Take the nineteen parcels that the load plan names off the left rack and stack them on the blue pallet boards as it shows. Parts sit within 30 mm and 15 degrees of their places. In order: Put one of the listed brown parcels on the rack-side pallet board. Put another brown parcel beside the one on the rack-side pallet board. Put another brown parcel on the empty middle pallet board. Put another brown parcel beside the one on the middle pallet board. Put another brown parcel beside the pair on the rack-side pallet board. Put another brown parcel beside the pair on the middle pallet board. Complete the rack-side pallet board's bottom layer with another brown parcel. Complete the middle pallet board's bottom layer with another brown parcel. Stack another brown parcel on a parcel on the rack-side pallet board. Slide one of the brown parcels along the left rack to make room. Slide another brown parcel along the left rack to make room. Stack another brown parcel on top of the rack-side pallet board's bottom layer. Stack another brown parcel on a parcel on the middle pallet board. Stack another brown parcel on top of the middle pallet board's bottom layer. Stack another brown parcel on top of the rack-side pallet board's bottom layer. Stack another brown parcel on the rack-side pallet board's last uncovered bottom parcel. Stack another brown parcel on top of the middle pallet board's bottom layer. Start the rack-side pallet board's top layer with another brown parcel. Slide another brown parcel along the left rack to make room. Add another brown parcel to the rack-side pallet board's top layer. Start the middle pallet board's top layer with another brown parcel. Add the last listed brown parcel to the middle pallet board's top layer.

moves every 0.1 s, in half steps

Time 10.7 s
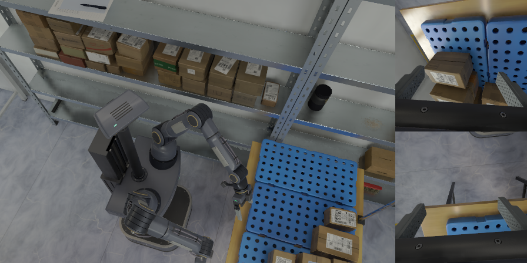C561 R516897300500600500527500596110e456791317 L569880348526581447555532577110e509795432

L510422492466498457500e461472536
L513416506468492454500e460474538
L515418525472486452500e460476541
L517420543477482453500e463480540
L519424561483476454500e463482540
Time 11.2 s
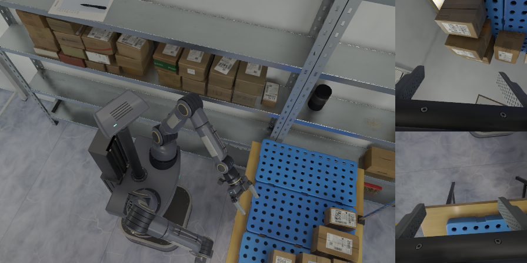C561 R516897300500600500527500596110e456791317 L572862350554552434561529573110e498789442

L514428572489472456500e463484540
L510440584496470461500e467488538
L507448592500468464500e470490537
L503456594503468468500e472494534
L498464591505468472500e475496529
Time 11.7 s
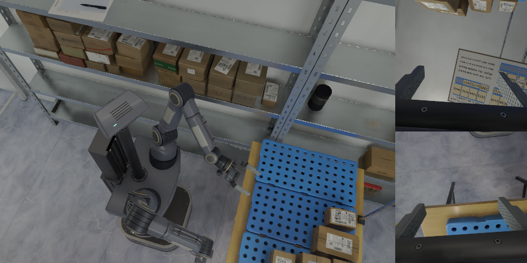C561 R516897300500600500527500596110e456791317 L575846370583524449549513586110e489785452

L494472583506472477500
L492478575505474482500
L493484560505480486500
L494488547505484489500
L496492531505490493500
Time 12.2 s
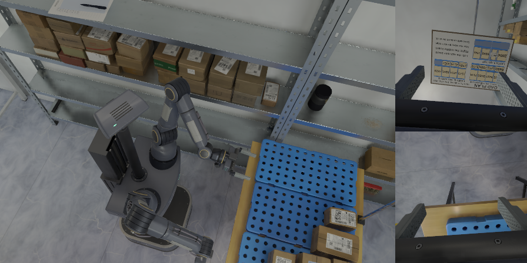C561 R516897300500600500527500596110e456791317 L574841390595510471529501596110e485785458

L495496514
L497498505500498500500
hold
hold
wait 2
L496498502
